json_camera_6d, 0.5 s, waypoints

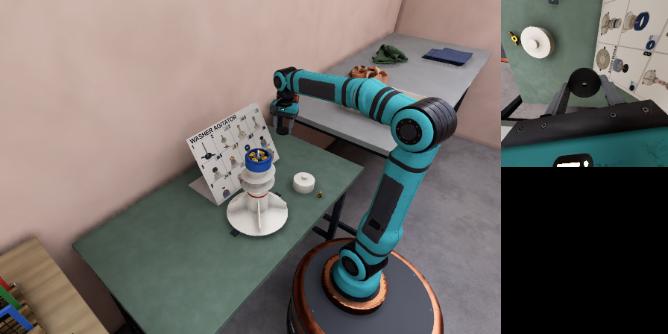R 140 -166 1313, 0 77 64, -92 -24 30, 57. Base. Camera 921, 0 -77 -64
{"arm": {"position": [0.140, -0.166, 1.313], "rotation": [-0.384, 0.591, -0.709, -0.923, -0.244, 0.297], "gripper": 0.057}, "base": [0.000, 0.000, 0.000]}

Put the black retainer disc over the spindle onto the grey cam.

{"arm": {"position": [0.075, -0.148, 1.123], "rotation": [-0.385, 0.585, -0.714, -0.923, -0.244, 0.297], "gripper": 0.047}, "base": [0.000, 0.000, 0.000]}
